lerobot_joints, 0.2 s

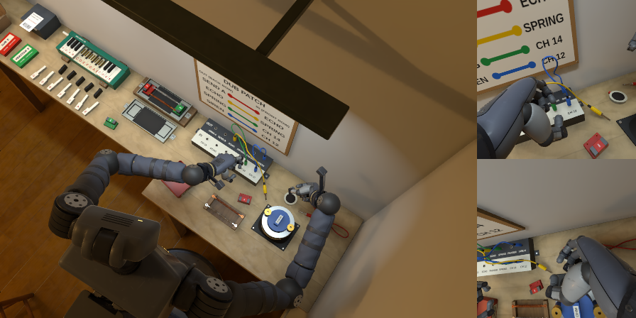R joints 30 36 -10 88 62 -91 61, 563 -263 193, -18 78 -60, 71 -32 -63, 13, tips 18 27 107, 18 66 108, 7 43 74, -10 40 66, -21 39 60. L joints 43 24 -71 106 6 -60 85, 527 -52 145, 17 -44 -88, -98 4 -20, 13, tips 18 -27 106, 18 -67 108, 6 -43 74, -10 -40 66, -21 -39 60. Torso joints 840. Base. Camera 53 -301 1647, 32 17 -93, 51 -86 2
{"right_j1.pos": 29.7, "right_j2.pos": 35.6, "right_j3.pos": -9.8, "right_j4.pos": 87.9, "right_j5.pos": 62.1, "right_j6.pos": -90.6, "right_j7.pos": 61.5, "right_grip.pos": 14, "right_thumb_x.pos": 17.5, "right_thumb_y.pos": 26.8, "right_thumb_z.pos": 106.6, "right_index_x.pos": 17.6, "right_index_y.pos": 66.5, "right_index_z.pos": 107.8, "right_middle_x.pos": 6.6, "right_middle_y.pos": 43.4, "right_middle_z.pos": 74.1, "right_ring_x.pos": -9.6, "right_ring_y.pos": 40.2, "right_ring_z.pos": 65.9, "right_little_x.pos": -21.1, "right_little_y.pos": 38.7, "right_little_z.pos": 59.5, "left_j1.pos": 42.5, "left_j2.pos": 23.7, "left_j3.pos": -71.4, "left_j4.pos": 105.6, "left_j5.pos": 6.4, "left_j6.pos": -59.8, "left_j7.pos": 85.2, "left_grip.pos": 13, "left_thumb_x.pos": 17.8, "left_thumb_y.pos": -27.5, "left_thumb_z.pos": 106.4, "left_index_x.pos": 17.6, "left_index_y.pos": -67.0, "left_index_z.pos": 107.6, "left_middle_x.pos": 5.8, "left_middle_y.pos": -43.5, "left_middle_z.pos": 73.9, "left_ring_x.pos": -9.9, "left_ring_y.pos": -40.1, "left_ring_z.pos": 65.9, "left_little_x.pos": -21.4, "left_little_y.pos": -39.2, "left_little_z.pos": 59.7, "t1.pos": 840.1, "forward.pos": 0.0, "left.pos": 0.0, "turn_left.pos": 0.0}

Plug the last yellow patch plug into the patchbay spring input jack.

{"right_j1.pos": 29.7, "right_j2.pos": 35.6, "right_j3.pos": -9.8, "right_j4.pos": 87.8, "right_j5.pos": 62.1, "right_j6.pos": -90.6, "right_j7.pos": 61.4, "right_grip.pos": 14, "right_thumb_x.pos": 17.5, "right_thumb_y.pos": 26.9, "right_thumb_z.pos": 106.6, "right_index_x.pos": 17.6, "right_index_y.pos": 66.5, "right_index_z.pos": 107.7, "right_middle_x.pos": 6.6, "right_middle_y.pos": 43.3, "right_middle_z.pos": 73.7, "right_ring_x.pos": -9.7, "right_ring_y.pos": 40.3, "right_ring_z.pos": 65.9, "right_little_x.pos": -21.4, "right_little_y.pos": 39.1, "right_little_z.pos": 59.3, "left_j1.pos": 46.8, "left_j2.pos": 20.9, "left_j3.pos": -74.6, "left_j4.pos": 103.5, "left_j5.pos": 12.1, "left_j6.pos": -59.4, "left_j7.pos": 77.4, "left_grip.pos": 13, "left_thumb_x.pos": 17.8, "left_thumb_y.pos": -27.5, "left_thumb_z.pos": 106.4, "left_index_x.pos": 17.7, "left_index_y.pos": -66.8, "left_index_z.pos": 107.6, "left_middle_x.pos": 5.8, "left_middle_y.pos": -43.5, "left_middle_z.pos": 74.1, "left_ring_x.pos": -9.9, "left_ring_y.pos": -40.1, "left_ring_z.pos": 66.1, "left_little_x.pos": -21.2, "left_little_y.pos": -39.2, "left_little_z.pos": 59.8, "t1.pos": 840.1, "forward.pos": 0.0, "left.pos": 0.0, "turn_left.pos": 0.0}
